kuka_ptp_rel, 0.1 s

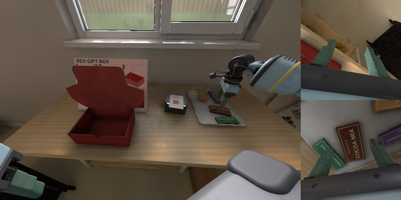R joints 133 84 -95 91 -89 94 -40, 454 -574 80, 0 -1 -100, 73 -68 0, 73. L joints 150 46 -86 132 -62 94 -93, 349 169 202, 0 0 -100, 0 100 0, 60. Torso joints 287. Base. Head -25 39. Camera 227 -36 439, 70 -33 -63, -42 -91 0

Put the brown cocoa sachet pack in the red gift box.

R: PTP_REL {A1 -0.79, A2 0.59, A3 -0.26, A4 0.04, A5 -0.17, A6 -1.05, A7 -0.55}
L: PTP_REL {A1 0.02, A2 -0.06, A3 0.01, A4 0.00, A5 0.02, A6 0.00, A7 0.06}
